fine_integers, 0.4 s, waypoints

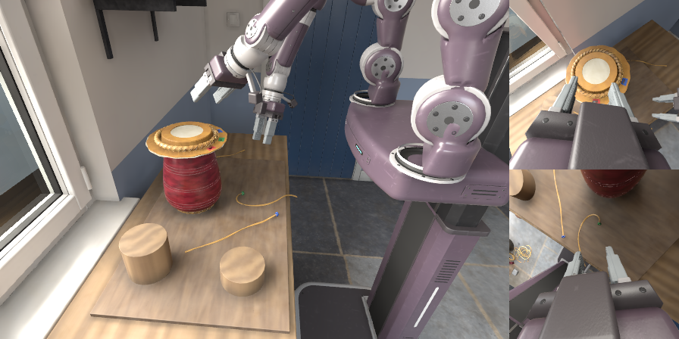R 389 -168 211, 18 31 -93, 67 -73 -11, 44. L 528 -26 391, 65 -33 -69, -65 -72 -26, 60. Base. Camera 358 675 616, 5 -85 -53, -100 -8 2
38908,-16755,21133,-26940,-10246,-4111,4372,52784,-2573,39131,25957,-11672,12245,5976,0,0,0

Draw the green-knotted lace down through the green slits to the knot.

28835,-14244,8727,-29276,-11799,919,4372,46427,950,31797,21728,-10802,11885,5976,-12,19,0
